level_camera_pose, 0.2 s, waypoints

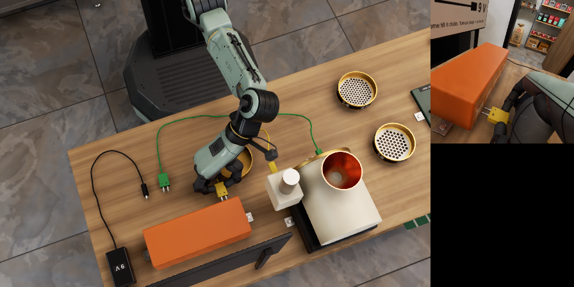R -13 1163 299, 9 94 -32, -94 -2 -33, 9, tips 23 36 128, 24 75 131, 8 54 76, -13 52 67. Base. Camera 1187, -2 94 34, 100 2 0
R497791325509594468406498467009t500500500i500500500m500500500r500500500 B500500500

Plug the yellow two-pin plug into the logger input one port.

R497791323509594467406498467000t500505498i501492497
